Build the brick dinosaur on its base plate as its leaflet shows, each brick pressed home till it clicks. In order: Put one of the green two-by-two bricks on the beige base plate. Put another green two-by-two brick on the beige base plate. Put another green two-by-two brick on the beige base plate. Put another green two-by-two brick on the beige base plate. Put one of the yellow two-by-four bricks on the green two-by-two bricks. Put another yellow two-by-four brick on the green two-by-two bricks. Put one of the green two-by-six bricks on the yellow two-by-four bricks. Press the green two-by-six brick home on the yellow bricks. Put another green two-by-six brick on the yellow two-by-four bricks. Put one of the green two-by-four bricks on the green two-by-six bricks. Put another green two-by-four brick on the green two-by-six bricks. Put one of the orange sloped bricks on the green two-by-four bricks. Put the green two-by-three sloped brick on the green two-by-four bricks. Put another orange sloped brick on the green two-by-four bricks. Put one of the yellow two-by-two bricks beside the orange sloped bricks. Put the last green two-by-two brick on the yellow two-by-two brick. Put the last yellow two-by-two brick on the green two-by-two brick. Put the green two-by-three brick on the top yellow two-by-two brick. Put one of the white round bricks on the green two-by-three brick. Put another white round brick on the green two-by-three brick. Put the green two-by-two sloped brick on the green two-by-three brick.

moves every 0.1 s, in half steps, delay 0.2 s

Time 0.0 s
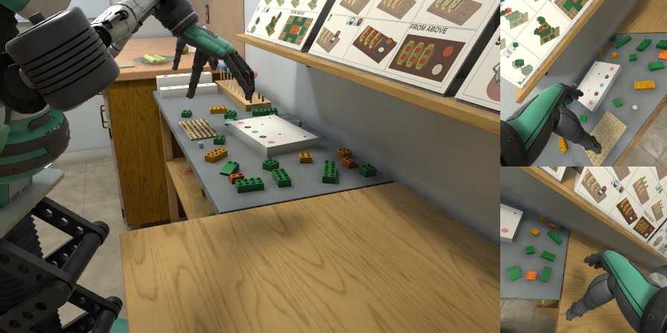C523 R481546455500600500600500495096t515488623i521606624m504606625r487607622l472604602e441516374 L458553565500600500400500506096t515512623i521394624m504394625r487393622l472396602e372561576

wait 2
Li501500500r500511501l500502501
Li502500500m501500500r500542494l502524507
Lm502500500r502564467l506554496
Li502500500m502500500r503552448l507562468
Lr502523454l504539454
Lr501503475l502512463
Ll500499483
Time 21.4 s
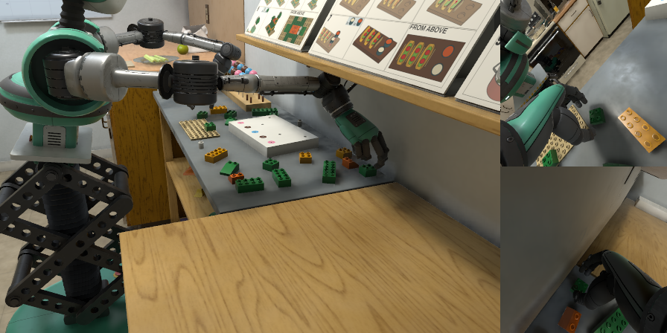C523 R572597486528595514545500411039t515520624i524574625m506575625r490540566l478539559e467544470 L455597616496600500600504503052t515487624i524420625m506420625r490460566l479461560e409536646

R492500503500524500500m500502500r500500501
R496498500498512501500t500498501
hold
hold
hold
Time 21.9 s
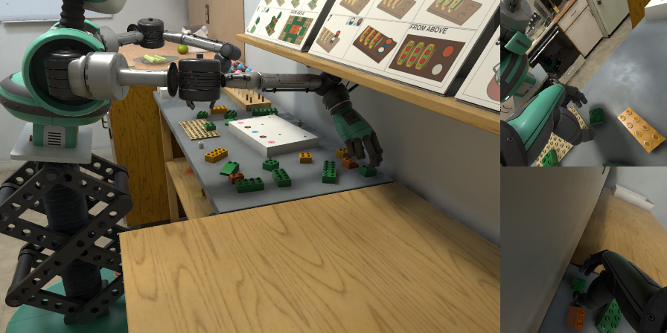C523 R571597486530595508525500403041t515519624i524575625m506575625r490540566l478539559e469545481 L455597616496600500600504503052t515487624i524420625m506420625r490460566l479461560e409536646

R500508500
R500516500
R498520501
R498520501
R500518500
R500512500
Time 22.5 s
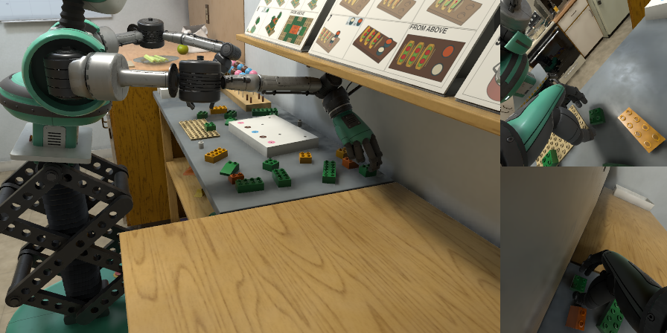C523 R571600486530595508525500403041t515519625i524575625m506575625r490540566l478539559e469546482 L455597616496600500600504503052t515487624i524420625m506420625r490460566l479461560e409536646

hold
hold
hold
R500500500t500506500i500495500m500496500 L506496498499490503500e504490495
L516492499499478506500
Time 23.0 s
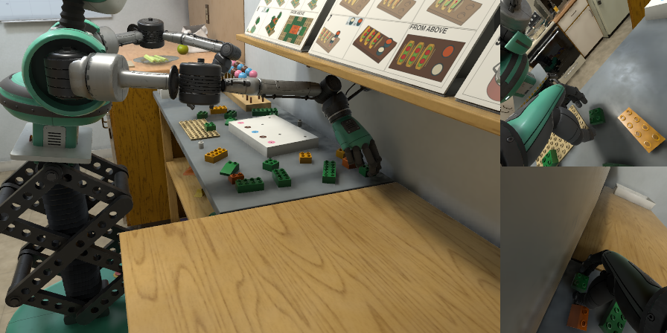C523 R571603486530595508525500403041t515519625i524575625m506575625r490540566l478539559e468548483 L455597616496600500600504503052t515487624i524420625m506420625r490460566l479461560e409536646

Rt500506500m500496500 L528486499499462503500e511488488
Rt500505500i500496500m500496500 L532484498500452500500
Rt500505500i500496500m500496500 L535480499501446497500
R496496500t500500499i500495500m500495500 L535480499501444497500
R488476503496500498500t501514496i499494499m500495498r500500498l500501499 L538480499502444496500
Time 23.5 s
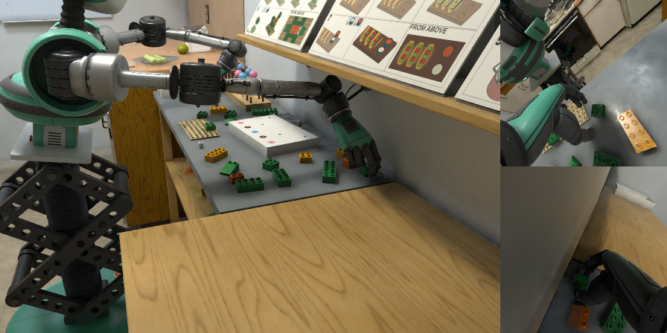C523 R571603486530595508525500403030t515525625i524569625m506570625r490540566l478539559e468548483 L461594616495600498595506531052t515487624i524420625m506420625r490460566l479461560e412534644

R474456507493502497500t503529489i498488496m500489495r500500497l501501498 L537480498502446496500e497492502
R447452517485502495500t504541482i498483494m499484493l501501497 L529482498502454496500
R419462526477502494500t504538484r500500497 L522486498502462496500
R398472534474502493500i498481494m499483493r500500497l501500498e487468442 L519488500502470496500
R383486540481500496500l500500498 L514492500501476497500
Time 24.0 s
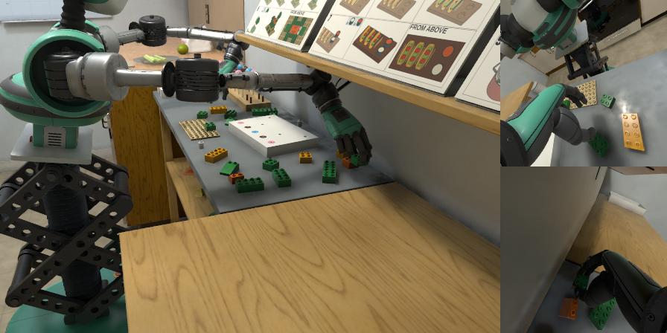C523 R563596489532595500524492403025t515528624i524568625m506569625r490540564l479540557e468544474 L470590616498600499572502570052t515487624i524420625m506420625r490460566l479461560e412534644

R374494545r500500497l500500498 L512496500501484497500
R371498547498498501500
R373496553504496502500r500501497l500501498e490484473
R375494557508496505500e492462488 L500500500500500500500
R378492562512496507500e495442508
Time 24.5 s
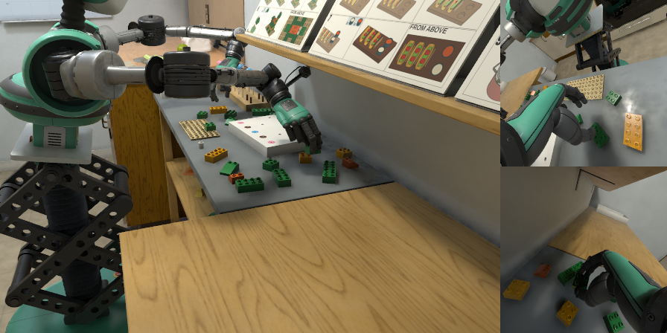C523 R537592498536593490524480405025t515528624i524568625m506569625r490540560l479540554e465538460 L473589616500600500560500580052t515487624i524420625m506420625r490460566l479461560e411533645

R382492569513494509500r500501498l500501498e496428524
R387502575513494509500e502442539
R393518581514494507500e506456553
R405530582514494507500r500501499e510476560
R422532579512494507500
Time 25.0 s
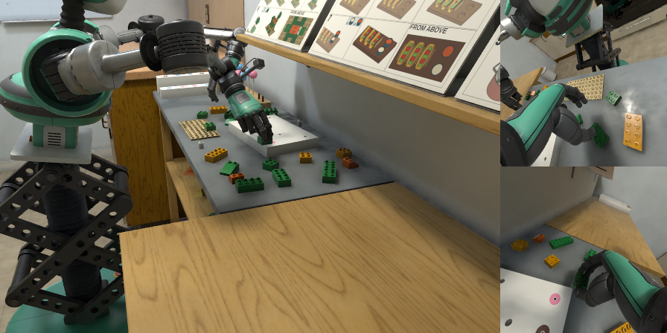C523 R504592517533594501530491405025t515528624i524568625m506569625r490542557l478542551e463525462 L473589616500600500560500580052t515487624i524420625m506420625r490460566l479461560e411533645

R444532565509496506500
R468532539508498505500
R485532517 L499498498
R494526506
R498516501
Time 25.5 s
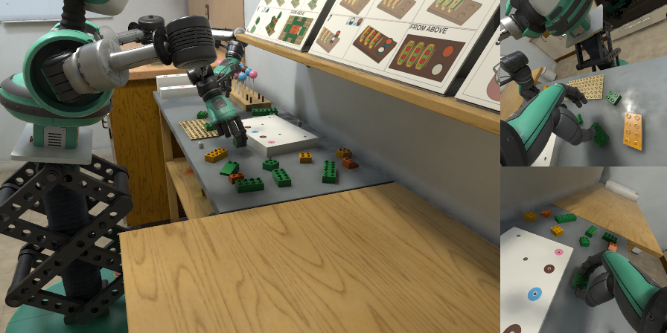C523 R489600533530595510533499406025t515528624i524568625m506569625r490542556l478542551e466525475 L473589616500600500560500580052t515487624i524420625m506420625r490460566l479461560e411534645

R500508500
hold
hold
hold
Rt502521493i499489497m500490497 L483500478497494502500
Rt500502500i500499500m500499500 L467502452493488504500
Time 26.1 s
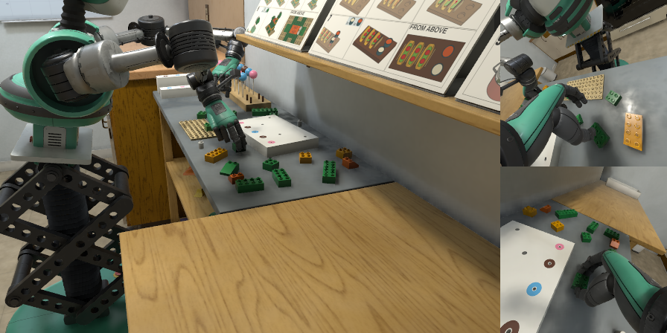C523 R489603533529595510533500406025t515528624i524568625m506569625r490542556l478542551e467527476 L473589616500600500560500580052t515487624i524420625m506420625r490460566l479461560e411534645

Rt500499500i500501500m500501500 L450504423490478506500
Rt500499500i500502500m500501500 L441506400487472509500
Rt500499500i500502500m500502500 L441508383487466509500e462508527
R500496500t500498500i500503500m500502500 L449508376489464505500e471502518
R501474497t500491500i500507500m500508500r500499502l500499501 L462508367496460500500e489492505
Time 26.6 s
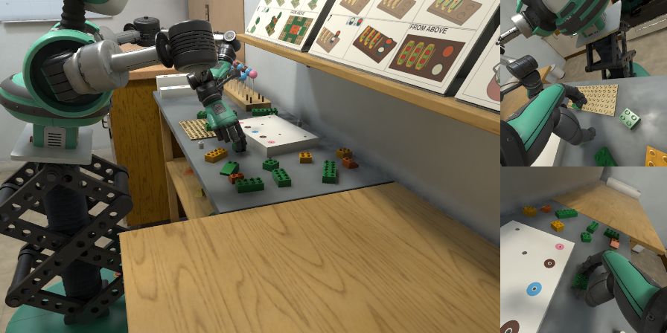C523 R488603533529595510533500406030t515525624i524570625m506570625r490542556l478542551e467527476 L464590601496600493549508587052t515487624i524420625m506420625r490460566l479461560e405535650

R505456490499496503500t500488500i500510500m500511500r500498506l500500503 L478510362502458499500e512486490
R531458456495482510500i500507500m500508500l500499503 L501510361506454498500e537478472
R557478418490466518500t500495500m500502500l501498506 L525512365508454497500e556474454
R575490395488458522500r500500502 L553510371506454498500e569466434
R574496390486456523500m500499500r500500502l500500503 L572510380507454500500e576464415
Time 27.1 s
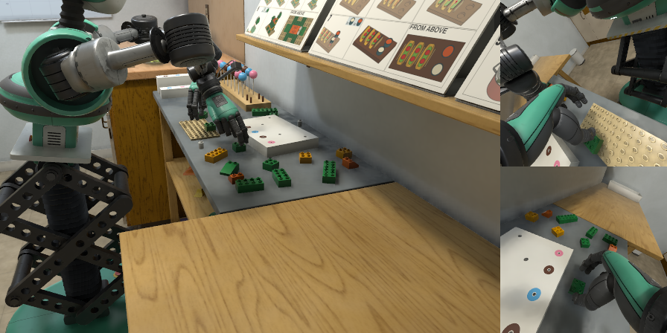C523 R490597530526596510538500408051t515515625i524579626m507581625r490540561l478541554e465523471 L457593568498600491516509598052t515487624i524420625m506420625r490460566l479461560e405533649

R570496398482458521500r500500502l500500502 L590508397507456500500e573464403
R561502411483462518500r500500502 L596510412506460498500e567476397
R548508434487470513500r500500502e477522453 L588508434503468498500e551488413
R535510454491480508500e486528466 L572506453503478498500e535498432
R515510476495490503500 L551506472502486499500e524502452
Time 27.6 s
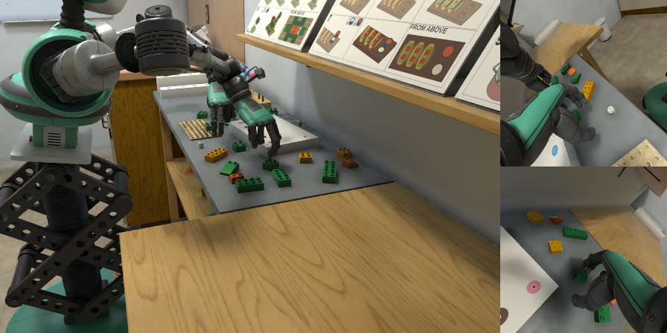C523 R507596504504600504569500427052t515513624i524580626m507580625r490540564l478539559e455523446 L476595540499600498479502598052t515487624i524420625m506420625r490460566l479461560e423525628

R505502492497496499500 L534506483501490497500
L517506494
hold
hold
L500498500500500500500
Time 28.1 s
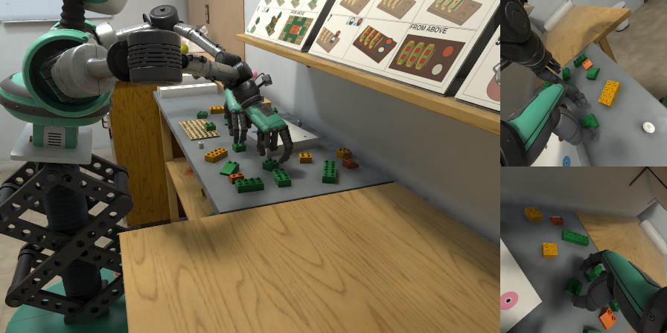C523 R511598497500600500575500434052t515513625i524580626m507580625r490540566l478539559e453527442 L488597533500600500467500594052t515487624i524420625m506420625r490460566l479461560e429525616

hold
hold
L508500509500494500500
L518500517500490500500
L517500515500490500500
